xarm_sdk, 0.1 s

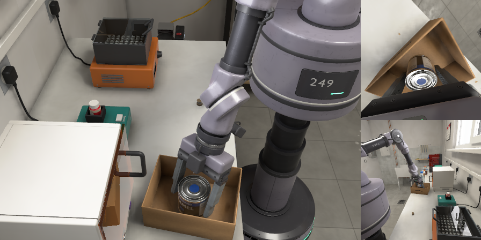R 457 -347 41, 27 -22 -94, 63 78 0, 85. Camera 914 -352 725, -72 -3 -69, -5 100 0
arm.set_servo_cartesian([456.7, -346.6, 40.5, -179.9, 20.0, 141.2])
arm.set_gripper_position(660)

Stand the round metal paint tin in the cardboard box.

arm.set_servo_cartesian([456.9, -346.5, 40.0, -179.9, 19.9, 141.2])
arm.set_gripper_position(694)
